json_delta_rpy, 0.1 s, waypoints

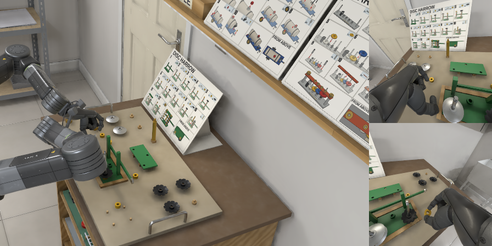R 433 -98 131, 34 25 -91, 62 -79 1, 6, tips 15 32 124, 16 61 125, 7 45 62, -10 43 56, -22 42 51. L 505 112 99, 24 -35 -91, -82 -57 0, 26, tips 16 -19 107, 16 -76 109, 6 -43 74, -10 -40 66, -21 -40 59. Base. Camera 64 -1255 1157, 43 70 -56, 88 -46 9

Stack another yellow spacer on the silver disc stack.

{"right": {"position": {"x": 22.4, "y": 19.6, "z": 35.9}, "rotation": {"roll": 0.0, "pitch": 0.0, "yaw": 0.7}, "grip": 0.00, "thumb": {"thumb_x": 1.8, "thumb_y": 11.7, "thumb_z": -3.1}, "index": {"index_x": 1.0, "index_y": -10.3, "index_z": -2.7}, "middle": {"middle_x": 0.0, "middle_y": 0.0, "middle_z": -0.1}, "ring": {"ring_x": -0.1, "ring_y": 0.3, "ring_z": -0.3}, "little": {"little_x": 1.1, "little_y": -1.7, "little_z": 0.8}}, "left": {"position": {"x": 36.1, "y": 19.7, "z": -15.3}, "rotation": {"roll": 0.0, "pitch": -0.1, "yaw": -1.0}, "grip": 0.26, "thumb": {"thumb_x": 0.0, "thumb_y": 0.0, "thumb_z": -1.0}, "index": {"index_x": 0.0, "index_y": 3.0, "index_z": -1.0}, "middle": {"middle_x": 0.0, "middle_y": 0.0, "middle_z": 0.1}, "ring": {"ring_x": 0.0, "ring_y": 1.0, "ring_z": 0.0}, "little": {"little_x": 0.0, "little_y": 1.0, "little_z": 0.0}}, "base": {"forward": -0.1, "left": 0.0, "turn_left": 0.0}}
